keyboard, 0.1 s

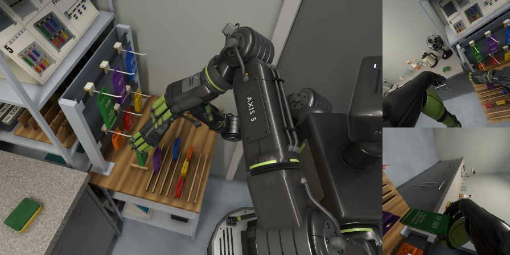R -147 763 499, -69 70 18, -25 0 -97, 47, tips 15 17 125, 21 78 126, 4 78 125, -12 72 122, -28 74 109. L 1 462 370, 0 100 0, 100 0 -2, 96, tips 15 12 123, 21 -106 124, 4 -106 125, -13 -107 122, -28 -104 102. Base. Camera 1044, 3 80 59, 100 -4 0

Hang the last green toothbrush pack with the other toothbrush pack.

R> r18 w14 x15
